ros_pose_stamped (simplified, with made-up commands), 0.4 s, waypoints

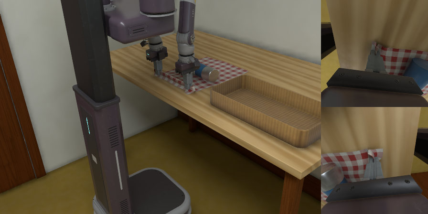R 249 -104 24, 4 0 -100, -100 0 -4, 3. L 240 118 25, 5 0 -100, 100 0 5, 3. Base. Camera -588 -1183 665, 47 74 -48, 83 -56 -6
right_pose: {position: {x: 0.2491, y: -0.1037, z: 0.0244}, orientation: {x: -0.708, y: 0.706, z: -0.013, w: 0.015}}
right_gripper: {position: 0.0025}
left_pose: {position: {x: 0.2396, y: 0.1181, z: 0.0251}, orientation: {x: 0.706, y: 0.708, z: 0.015, w: 0.018}}
left_gripper: {position: 0.0027}
base: {forward: 0.0000, left: 0.0000, turn_left: 0.000}

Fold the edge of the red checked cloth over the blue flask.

right_pose: {position: {x: 0.2709, y: -0.1031, z: 0.0860}, orientation: {x: -0.708, y: 0.706, z: 0.001, w: 0.000}}
right_gripper: {position: 0.0046}
left_pose: {position: {x: 0.2620, y: 0.1182, z: 0.0907}, orientation: {x: 0.706, y: 0.708, z: 0.000, w: 0.002}}
left_gripper: {position: 0.0045}
base: {forward: 0.0001, left: 0.0000, turn_left: 0.000}
